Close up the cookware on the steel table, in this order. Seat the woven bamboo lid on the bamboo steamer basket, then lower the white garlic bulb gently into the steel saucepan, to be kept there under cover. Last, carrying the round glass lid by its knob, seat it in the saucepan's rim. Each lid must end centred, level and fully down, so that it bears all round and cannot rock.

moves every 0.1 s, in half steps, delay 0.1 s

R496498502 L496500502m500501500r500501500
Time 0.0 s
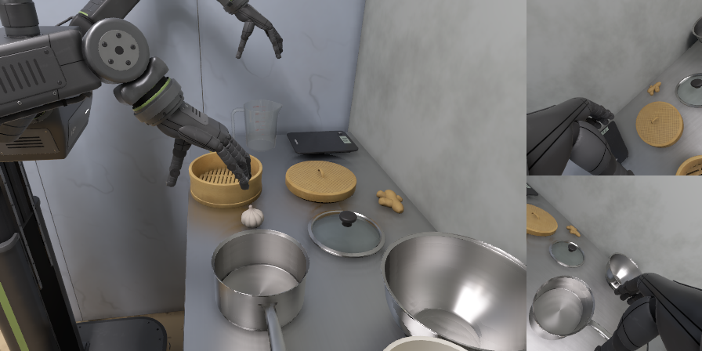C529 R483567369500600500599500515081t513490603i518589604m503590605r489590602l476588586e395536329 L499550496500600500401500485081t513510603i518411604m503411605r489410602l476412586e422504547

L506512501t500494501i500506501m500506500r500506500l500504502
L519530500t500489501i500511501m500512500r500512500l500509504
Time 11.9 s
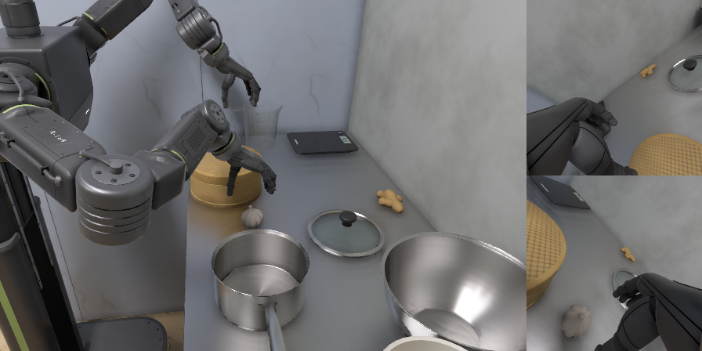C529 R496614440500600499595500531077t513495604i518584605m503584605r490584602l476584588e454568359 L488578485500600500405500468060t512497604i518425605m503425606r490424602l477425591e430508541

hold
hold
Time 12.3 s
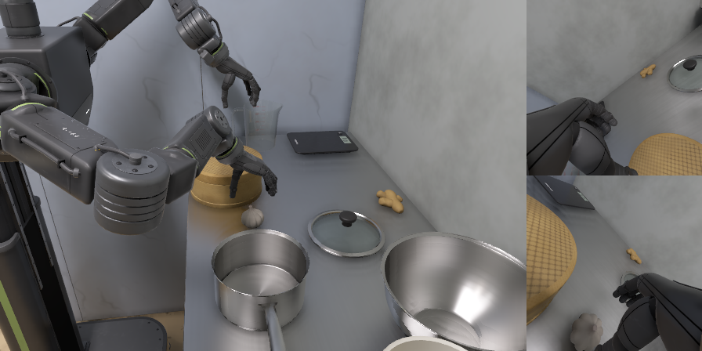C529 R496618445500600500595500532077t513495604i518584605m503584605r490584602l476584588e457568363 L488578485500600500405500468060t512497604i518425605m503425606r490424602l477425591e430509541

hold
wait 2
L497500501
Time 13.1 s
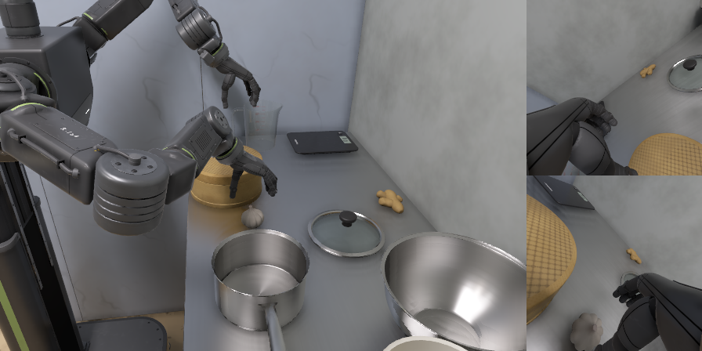C529 R496618444500600500595500532077t513495604i518584605m503584605r490584602l476584588e457568363 L488578485500600500405500468060t512497604i518425605m503425606r490424602l477425591e430509541

R497578501
R497590501t500503500i500498500m500497500r500498500l500498501
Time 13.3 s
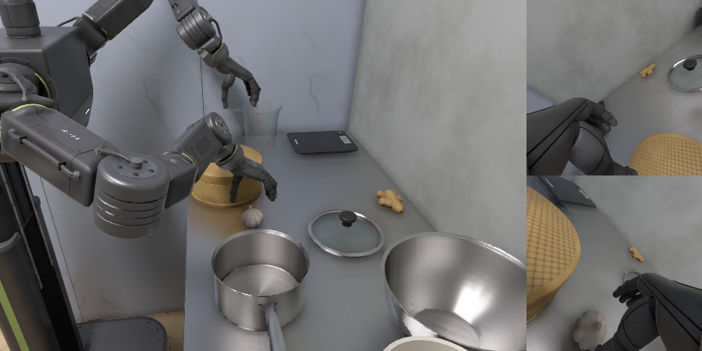C529 R496623444500600500595500532077t513495604i518584605m503584605r490584602l476584588e456570363 L488578485500600500405500468060t512497604i518425605m503425606r490424602l477425591e430509541

R498582499501500498500i500499500m500499500r500496500l500496502
R497562501t500508501i500497500m500498500r500496500
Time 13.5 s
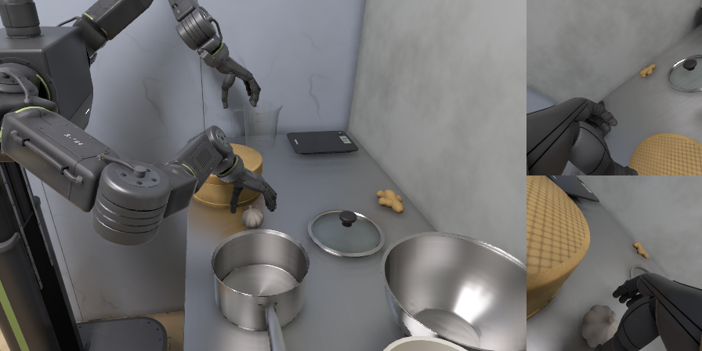C529 R496630444500600500595500532074t513496605i518582606m503583605r490583602l476583588e456573364 L488578485500600500405500468060t512497604i518425605m503425606r490424602l477425591e430509541

R497534501t500502500i500497500m500497500
R497516501t500505500m500498500
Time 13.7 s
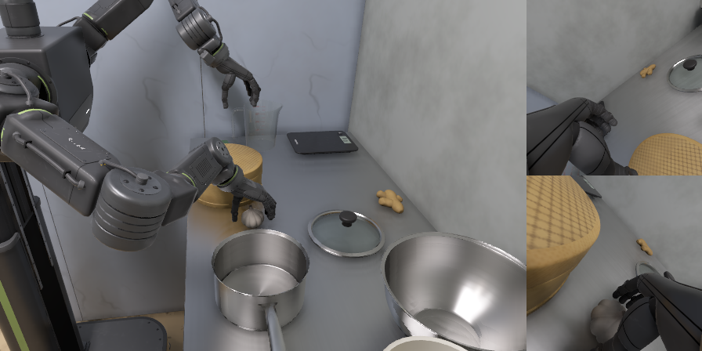C529 R496635444500600500595500532069t513500605i518581606m503582605r490580602l476581590e455576364 L488578485500600500405500468060t512497604i518425605m503425606r490424602l477425591e430509541

Rt500499500m500498500
Rt500503500i500499500r500495500l501496501
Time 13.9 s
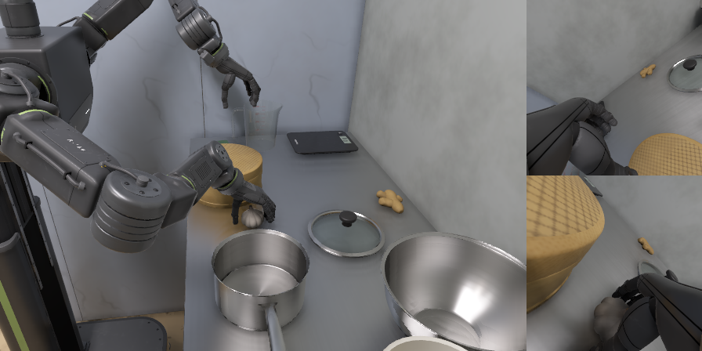C529 R496637444500600500595500532066t513502605i518579606m503580605r490580602l476580590e455577365 L488578485500600500405500468060t512497604i518425605m503425606r490424602l477425591e430509541

Rt500508500i500496500m500497500r500494500l501495502
Rt500503500m500495500r500496500l500497501
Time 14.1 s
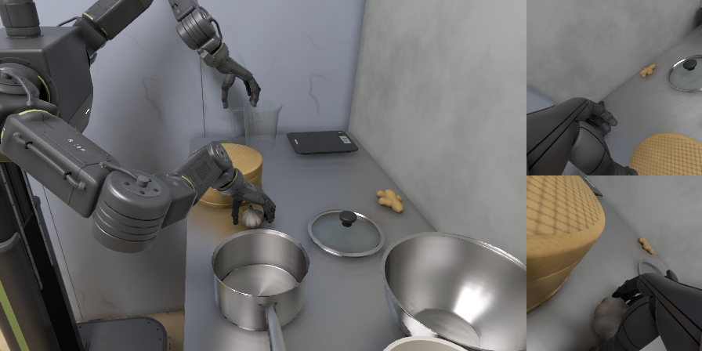C529 R496637445500600500595500532065t513502605i518579606m503580605r490577602l477578591e455577365 L488578485500600500405500468060t512497604i518425605m503425606r490424602l477425591e430509541

Rt500503500i500496500m500495500r500495500l500494501
Rt500502500i500496500m500495500r500495500l500495501
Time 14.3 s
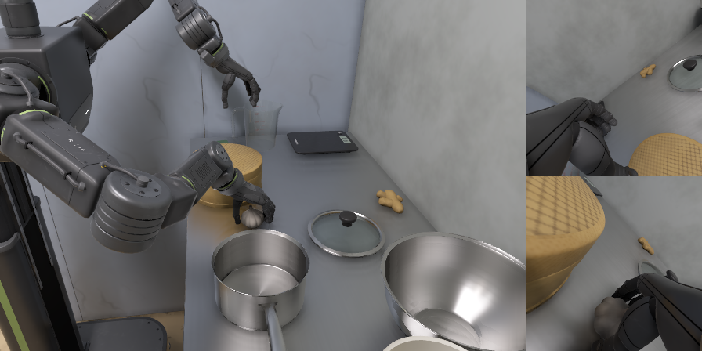C529 R496637445500600500595500532058t513506605i518576606m503576605r490575602l477575592e455577365 L488578485500600500405500468060t512497604i518425605m503425606r490424602l477425591e430509541

Ri500496500m500495500r500495500l500497500
Ri500496500m500495500r500495500l499501499
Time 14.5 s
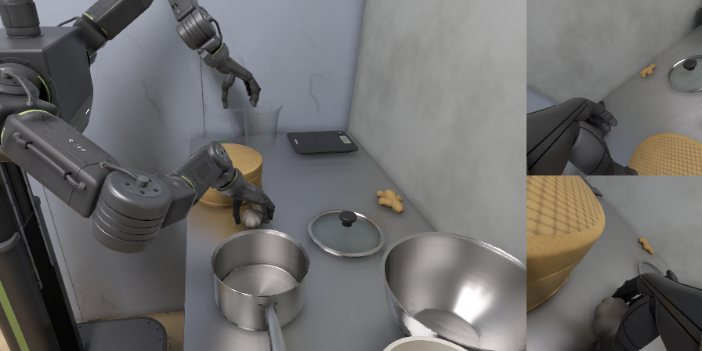C529 R496637445500600500595500532054t513507605i517573606m503574605r490571602l478569593e455577365 L488578485500600500405500468060t512497604i518425605m503425606r490424602l477425591e430509541

Rt500503500i500496500m500495500r500495500l499502498
Ri500496500m500495500r500495500
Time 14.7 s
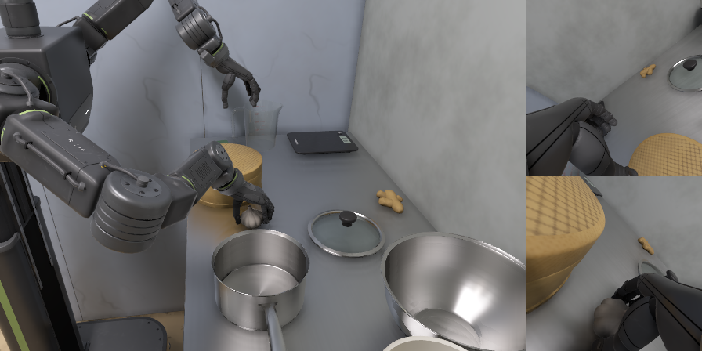C529 R496637445500600500595500532051t513508605i518571606m503571605r490568602l478568593e455577365 L488578485500600500405500468060t512497604i518425605m503425606r490424602l477425591e430509541

Rt500500499i500501500m500499500r500498500l500500498
Rt500506500i500498500l500498499
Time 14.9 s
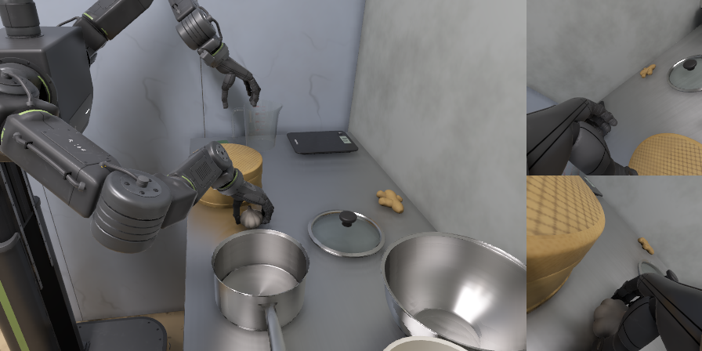C529 R496637444500600500595500532050t513508605i518570606m503569605r490565602l477570592e455577365 L488578485500600500405500468060t512497604i518425605m503425606r490424602l477425591e430509541

Rt500513499i500495500m500498500
R497496501t500515498i500493499m500497499
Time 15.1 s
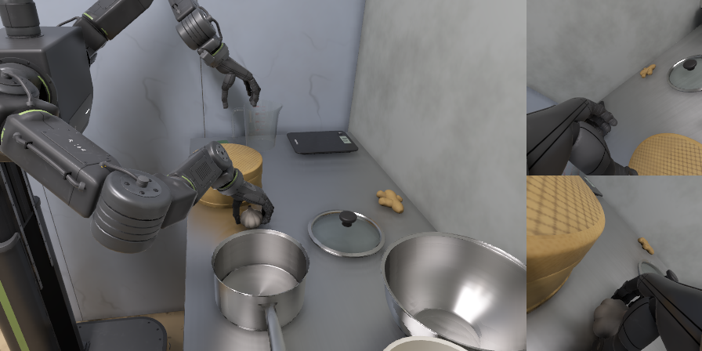C529 R496637444500600500595500532049t513508605i518570606m503570605r490565602l477568591e455577365 L488578485500600500405500468060t512497604i518425605m503425606r490424602l477425591e430509541

R497486501t500513498m500496499
R497470501t500514498i500490499m500492499r500497499l500497500
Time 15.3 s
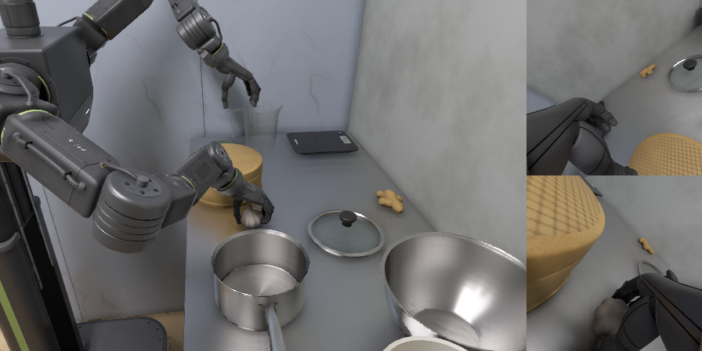C529 R496637445500600500595500532047t513511604i518570605m503570605r490566602l477567591e455577365 L488578485500600500405500468060t512497604i518425605m503425606r490424602l477425591e430509541

R497446501
R498428499
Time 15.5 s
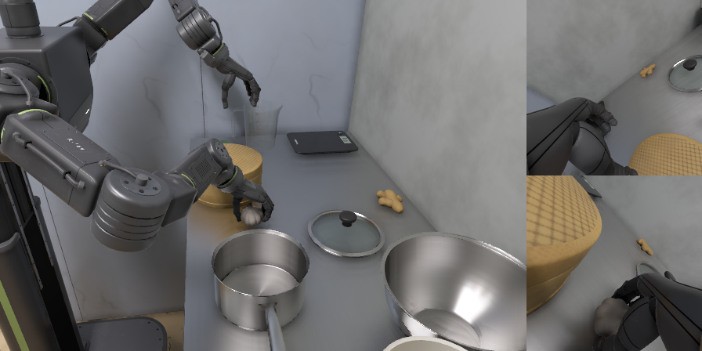C529 R496634445500600500595499532045t513512604i518568605m503569605r489565602l477566591e455577364 L488578485500600500405500468060t512497604i518425605m503425606r490424602l477425591e430509541

R497418501t500515498i499492499m500493499r500497500l500498500
R497420501
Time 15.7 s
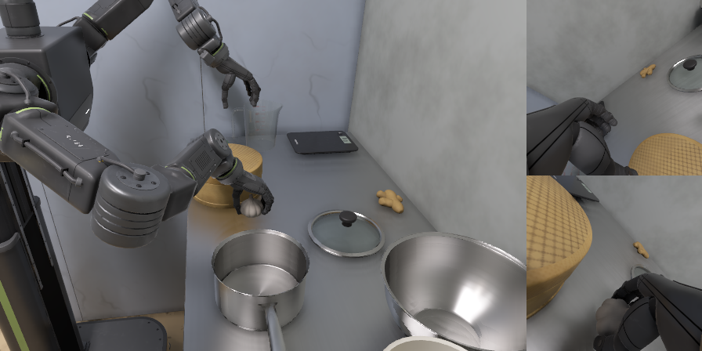C529 R496628444501600500595499532044t513511604i518568605m503568605r489565602l477565591e455574364 L488578485500600500405500468060t512497604i518425605m503425606r490424602l477425591e430509541

R497442501
hold
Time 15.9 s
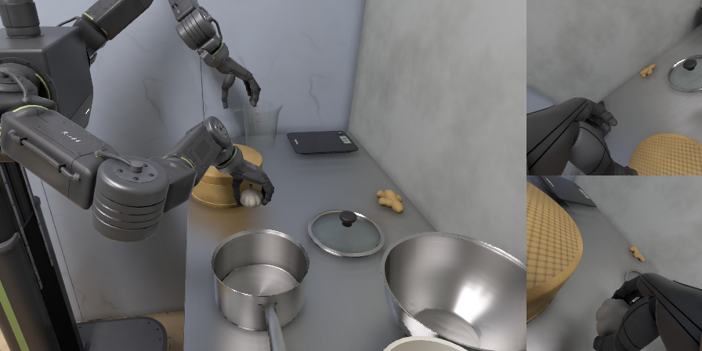C529 R496622444501600500595499532044t513511604i518567605m503568605r489564602l477563591e456571363 L488578485500600500405500468060t512497604i518425605m503425606r490424602l477425591e430509541

hold
hold
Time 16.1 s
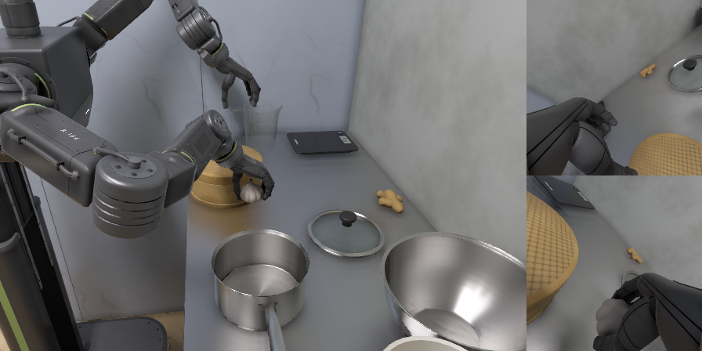C529 R496619444500600500595499532044t513511604i518567605m503568605r489564602l477563591e456569363 L488578485500600500405500468060t512497604i518425605m503425606r490424602l477425591e430509541

hold
R502486478
R504474451500504500500
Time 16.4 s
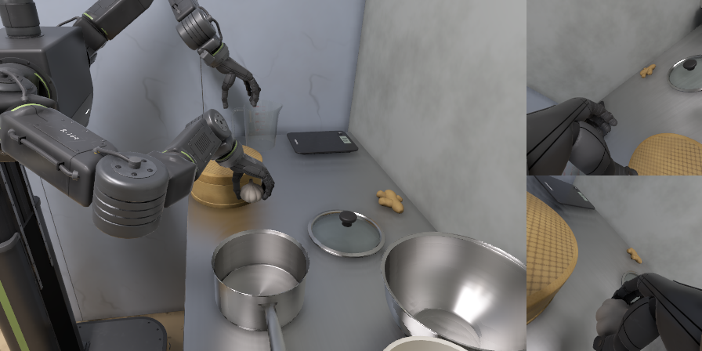C529 R496619444500600500595500532044t513511604i518567605m503568605r489564602l477563591e456569363 L488578485500600500405500468060t512497604i518425605m503425606r490424602l477425591e430509541

R508460418500508500500 L497498501
R511450394500510500500
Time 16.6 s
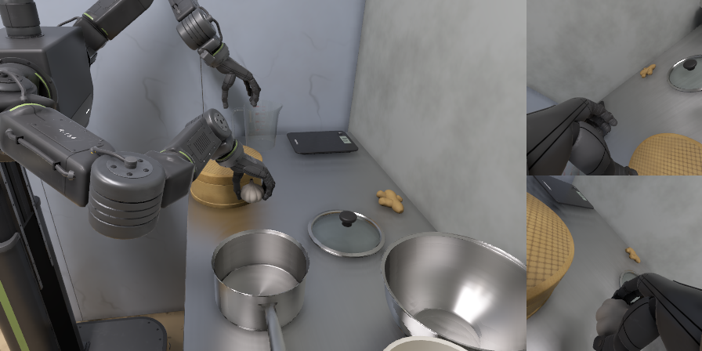C529 R497618442500600500595500531044t513511604i518567605m503568605r489564602l477563591e455568360 L488578486500600499405500468060t512497604i518425605m503425606r490424602l477425591e430509541

R511448378500512500500
R513450370499512502500
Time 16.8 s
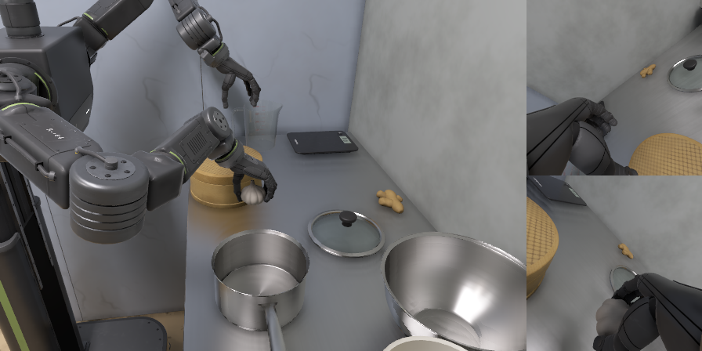C529 R498614433500600500596499529044t513511604i518567605m503568605r489564602l477563591e451565354 L488578485500600499405500468060t512497604i518425605m503425606r490424602l477425591e430509541

R514456366497512501500
R515462364497512501500
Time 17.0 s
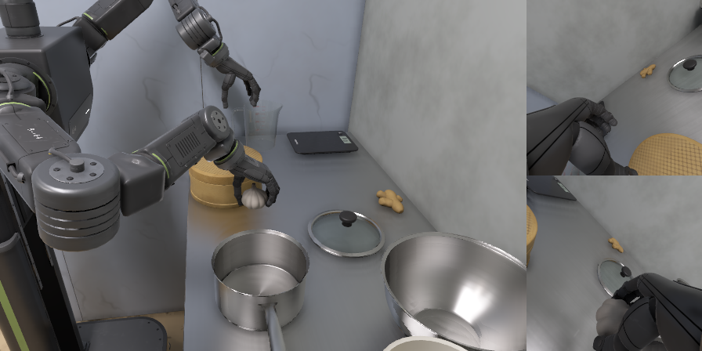C529 R499610423500600501597500525044t513511604i518567605m503568605r489564602l477563591e444562347 L488578485500600500405500468060t512497604i518425605m503425606r490424602l477425591e430509542

R516476362498512499500
R514492366500512500500
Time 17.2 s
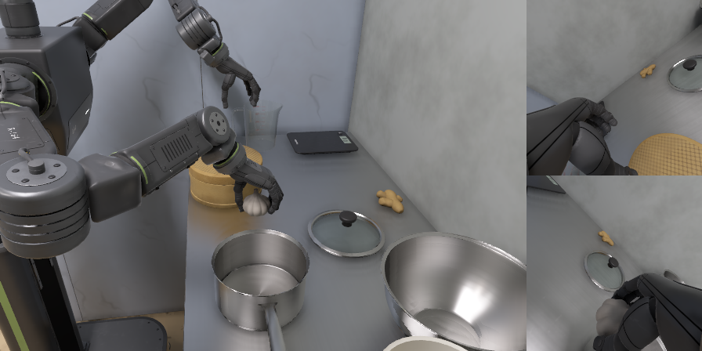C529 R500607411500600500598500522044t513511604i518567605m503568605r489564602l477563591e437560341 L488578485500600500405500468060t512497604i518425605m503425606r490424602l477425591e430509542

R511512385500510500500
R507526411500508500500
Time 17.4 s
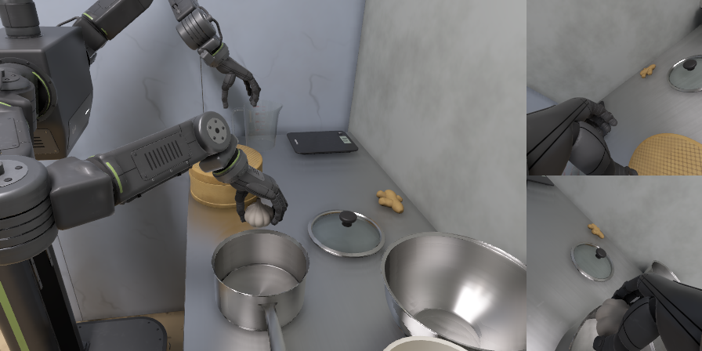C529 R501606400500600500598500519044t513511604i518567605m503568605r489564602l477563591e430558337 L488578485500600500405500468060t512497604i518425605m503425606r490424602l477425591e430509542

R504524447
hold
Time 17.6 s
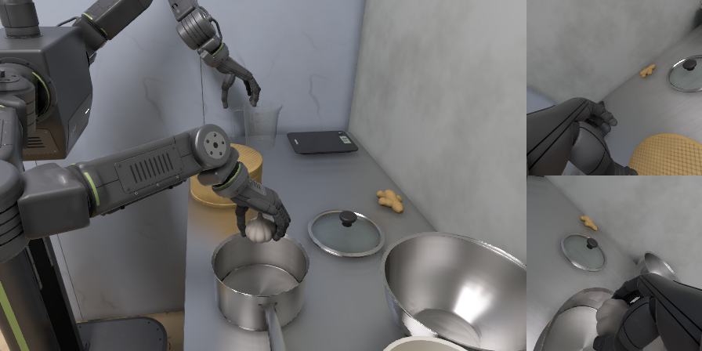C529 R502607391500600500599500516044t513511604i518567605m503568605r489564602l477563591e425558334 L488578485500600500405500468060t512497604i518425605m503425606r490424602l477425591e430509542

hold
Rt499515498m501493498r501497500
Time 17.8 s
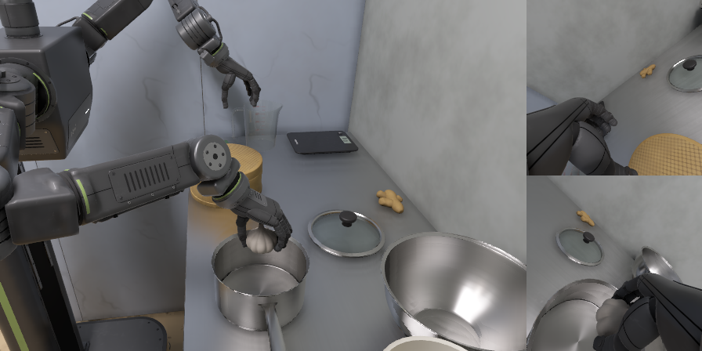C529 R503609388500600500599500515044t513511604i518567605m503568605r489564602l477563591e424558333 L488578485500600500405500468060t512497604i518425605m503425606r490424602l477425591e430509542

hold
hold
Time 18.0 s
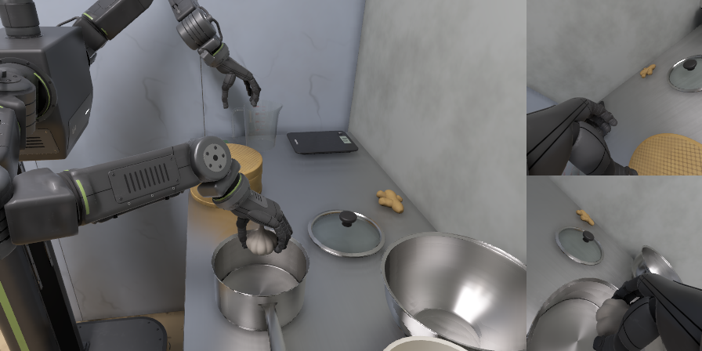C529 R503609388500600500599500515044t513511604i518567605m503567605r489564602l477563591e423558333 L488578485500600500405500468060t512497604i518425605m503425606r490424602l477425591e430509542

hold
hold
hold
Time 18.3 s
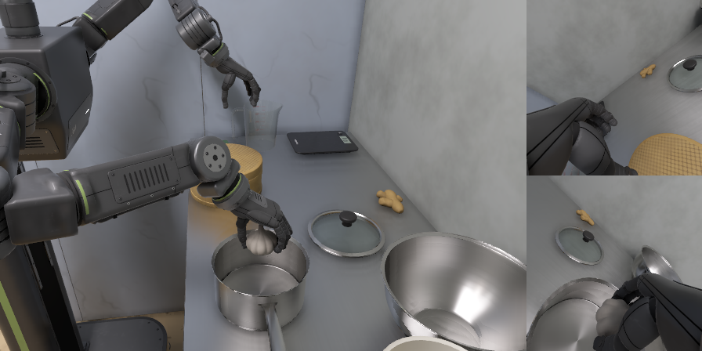C529 R503609388500600500599500515044t513511604i518567605m503568605r490564602l477563591e423558333 L488578485500600500405500468060t512497604i518425605m503425606r490424602l477425591e430509541

R497496505
hold
hold
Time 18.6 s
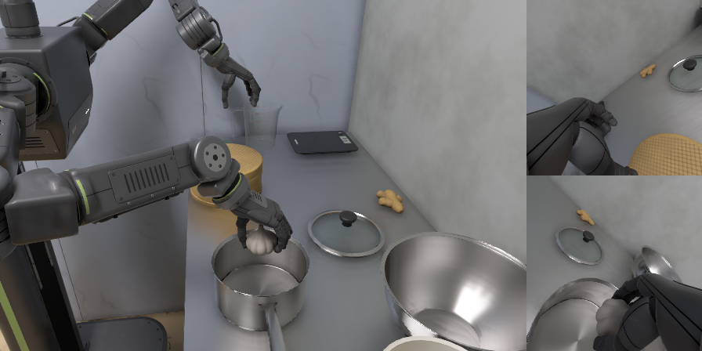C529 R503609388500600500599500515044t513511604i518567605m503568605r490564602l477563591e423558333 L488578485500600500405500468060t512497604i518425605m503425606r490424602l477425591e430509541

hold
R497498501
hold
R497510501
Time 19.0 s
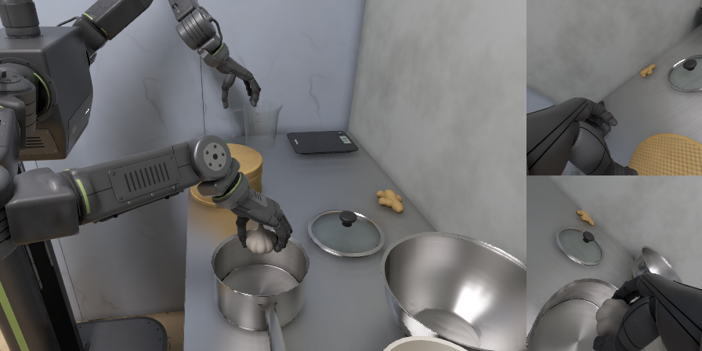C529 R502609388500600500599500515044t513511604i518567605m503568605r490564602l477563591e424558333 L488578485500600500405500468060t512497604i518425605m503425606r490424602l477425591e430509541

R496528500
R495552501
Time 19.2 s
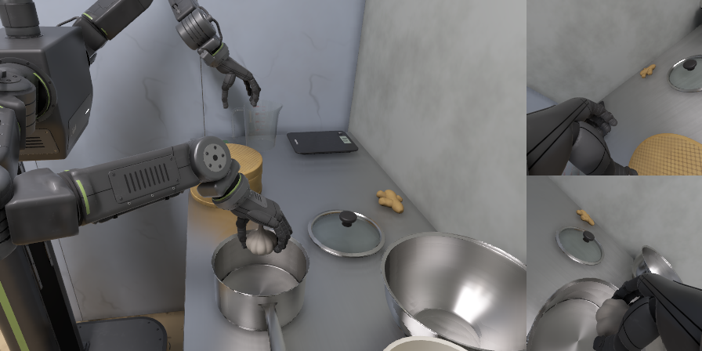C529 R502610388500600500599500515044t513511604i518567605m503568605r490564602l477563591e424558333 L488578485500600500405500468060t512497604i518425605m503425606r490424602l477425591e430509541

R496572500
R497586501
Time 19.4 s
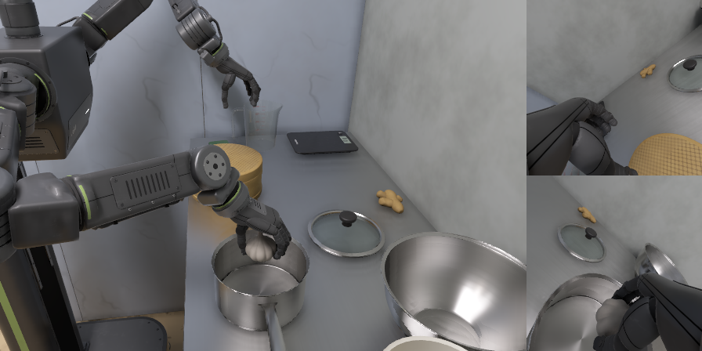C529 R502615388500600500599500515044t513511604i518567605m503568605r490564602l477563591e424559334 L488578485500600500405500468060t512497604i518425605m503425606r490424602l477425591e430509541

R497592501e519520511
R496586502
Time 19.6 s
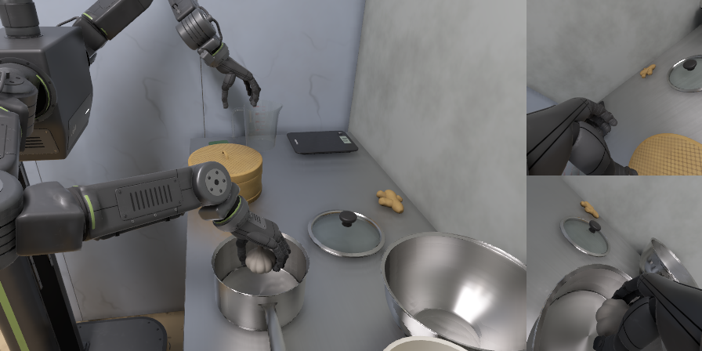C529 R502622388500600500599500515044t513511604i518567605m503568605r490564602l477563591e424560334 L488578485500600500405500468060t512497604i518425605m503425606r490424602l477425591e430509541

R497572501
R497554501
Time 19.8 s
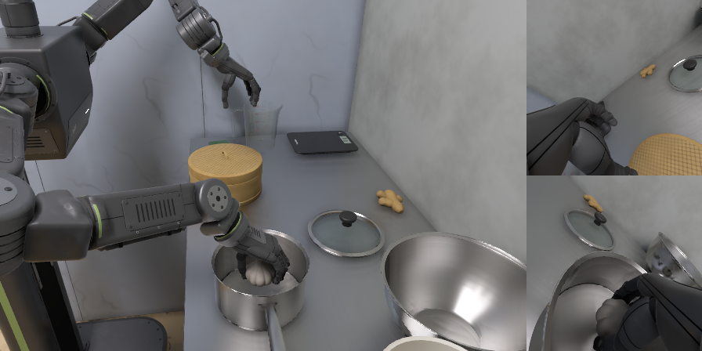C529 R502630388500600500599500515044t513511604i518567605m503568605r490564602l477563591e426562335 L488578485500600500405500468060t512497604i518425605m503425606r490424602l477425591e431509541

R496536502
R497520501t499508500i500496500m500497500r500498500
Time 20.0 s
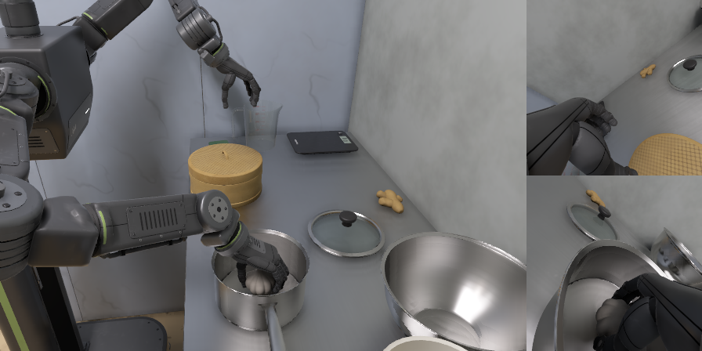C529 R502634388500600500599500515044t513511604i518567605m503568605r490564602l477563591e427563336 L488578485500600500405500468060t512497604i518425605m503425606r490424602l477425591e431509541

Rt500501500i500499500m500499500r500499500
Rt500499500i500501500m500501500r500501500l500501500
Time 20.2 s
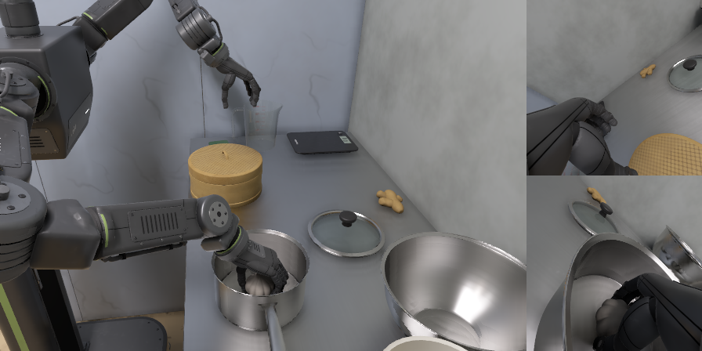C529 R502636388500600500599500515045t513510605i518567605m503568605r489564602l477563591e427564336 L488578485500600500405500468060t512497604i518425605m503425606r490424602l477425591e431509541

Rt500499500i500502500m500502500r500502500l500502500
Rt500499500i500503500m500503500r500503500l500503500
Rt500498500i500503500m500503500r500503500l500504500
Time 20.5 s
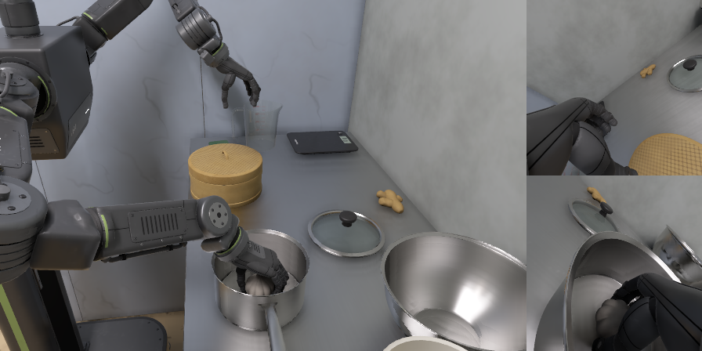C529 R502636388500600500599500515048t513509605i518569605m503569605r489565602l477564591e427564336 L488578485500600500405500468060t512497604i518425605m503425606r490424602l477425591e431509541

Rt500492500i500508500m500508500r500512500l500512500
Rt500491500i500509500m500508500r500513500l500512499
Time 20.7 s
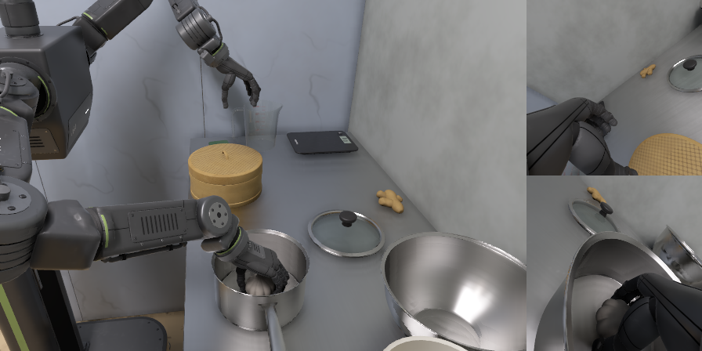C529 R502636388500600500599500515050t513508605i518570605m503571605r489567602l477566591e427564336 L488578485500600500405500468060t512497604i518425605m503425606r490424602l477425591e431509541

hold
Rt500497500l500504498
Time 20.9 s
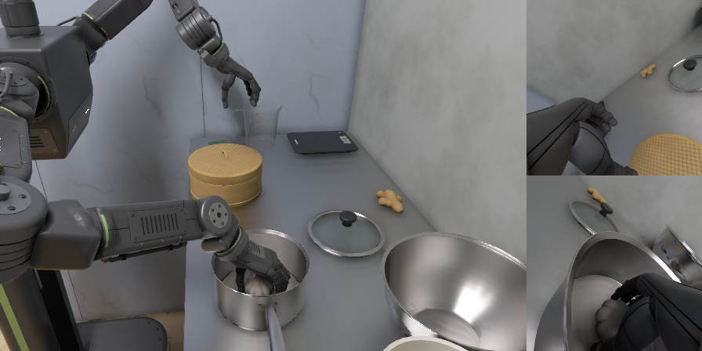C529 R502636388500600500599500515062t513502605i518576605m503576605r489575603l476576591e427564336 L488578485500600500405500468060t512497604i518425605m503425606r490424602l477425591e431509541

hold
hold
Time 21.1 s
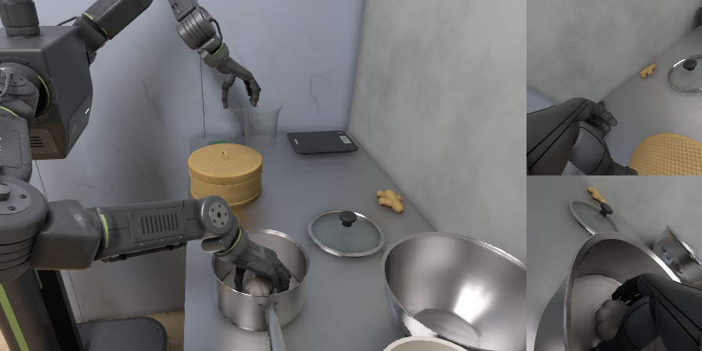C529 R502636388500600500599500515067t513499605i518579605m503579605r489579602l477577591e427564336 L488578485500600500405500468060t512497604i518425605m503425606r490424602l477425591e431509541

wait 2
R496470502
R496440502
R496404502
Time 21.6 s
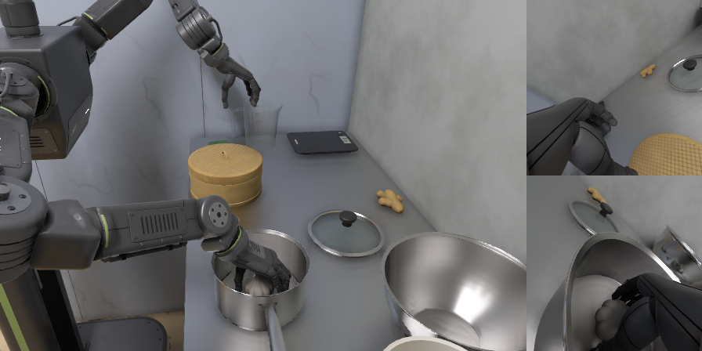C529 R502635388500600500599500515067t513499605i518579605m503579605r489579602l477577591e427564336 L488578485500600500405500468060t512497604i518425605m503425606r490424602l477425591e431509541

R498384503t500502500i500497500m500497500r500498500l499500500
R507382511i500498500m500499500r500497500
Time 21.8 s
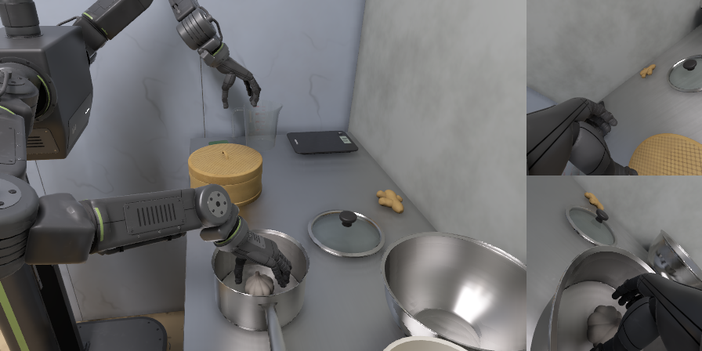C529 R502629388500600500599500515067t513499605i518579605m503579605r489579602l477577591e426562335 L488578485500600500405500468060t512497604i518425605m503425606r490424602l477425591e431509541

R520398524t500508501i499495501m500498500l500501500
R546424551t500502500i500498500m500499500
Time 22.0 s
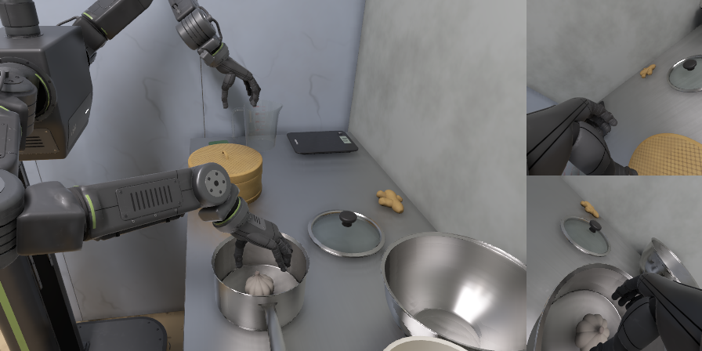C529 R503618388500600500599500515064t513501605i518577605m503577605r489578602l477576591e425559334 L488578485500600500405500468060t512497604i518425605m503425606r490424602l477425591e431509541

R573446577t500504500i500497500m500498500e590500552
R591460593t500498499i500501499m500499500
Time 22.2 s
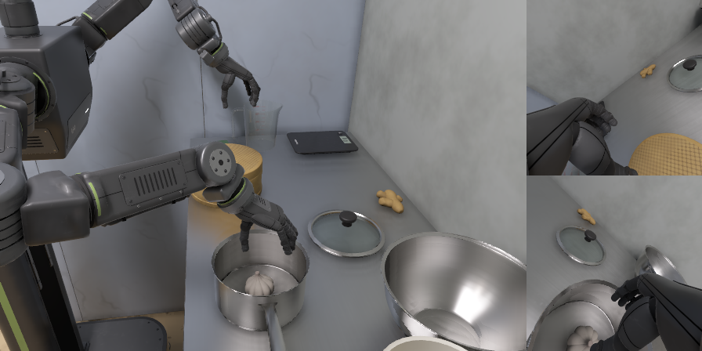C529 R505611391500600500599500515059t513504605i518575606m503577605r489577602l477577591e428559335 L488578485500600500405500468060t512497604i518425605m503425606r490424602l477425591e431509541

R597472601498500499500t500502500i500499500m500498500
R598480604t500498500i500501500m501500500
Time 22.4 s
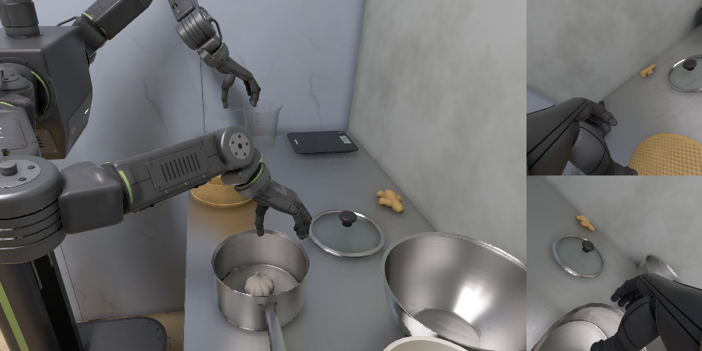C529 R513608398499600500599500515058t513505605i518574605m503576605r489577602l477578591e437559341 L488578485500600500405500468060t512497604i518425605m503425606r490424602l477425591e431509541

R600486605m500501500
R600496605i500501500m500501500
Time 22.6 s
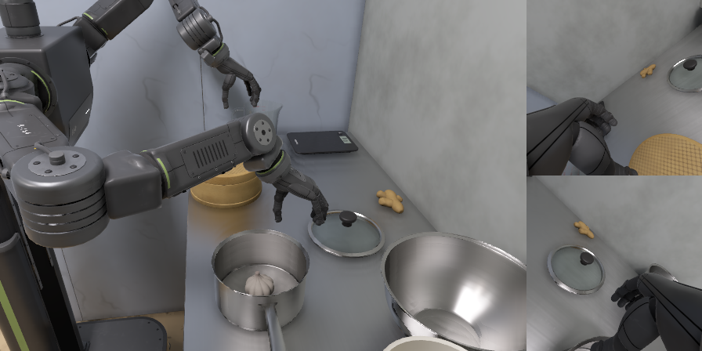C529 R522606406499600500599501515058t513504605i518575605m503575605r489577602l477578591e446560348 L488578485500600500405500468060t512497604i518425605m503425606r490424602l477425591e431509541

R601506603
R599520602
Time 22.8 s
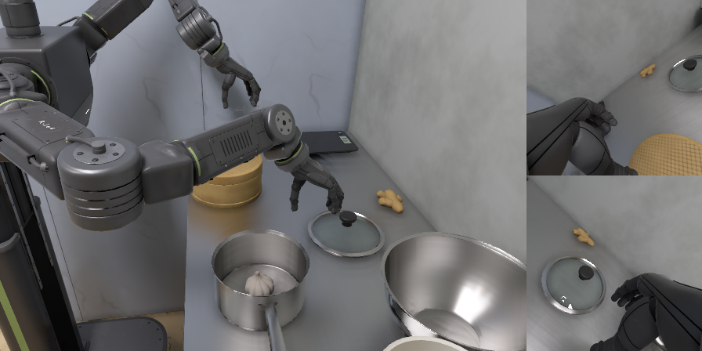C529 R530605415499600500599501515060t513503605i518575605m503576605r489576602l477578591e454560357 L488578485500600500405500468060t512497604i518425605m503425606r490424602l477425591e430509541

R595534598
R580548584
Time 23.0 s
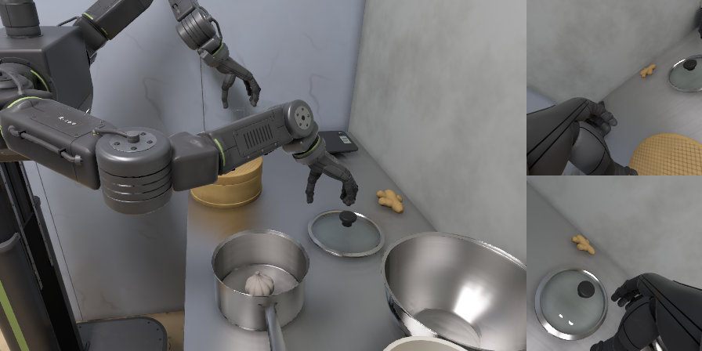C529 R539607423499600500599501516060t513503605i518575605m503576605r489576602l477578591e460561367 L488578485500600500405500468060t512497604i518425605m503425606r490424602l477425591e430509541

R561552565
R536540541
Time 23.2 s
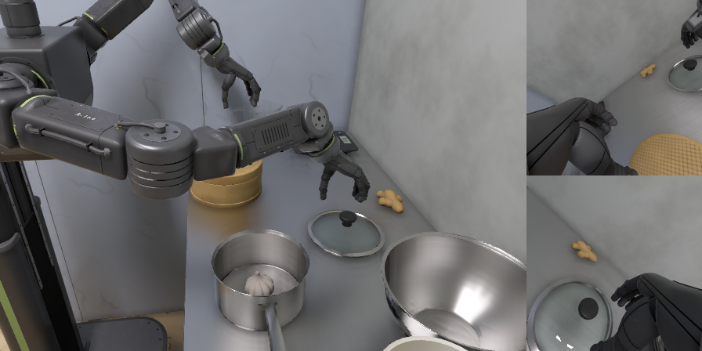C529 R547610430499600500599501516060t513503605i518575605m503576605r489576602l477578591e465563378 L488578485500600500405500468060t512497604i518425605m503425606r490424602l477425591e430509541

hold
hold
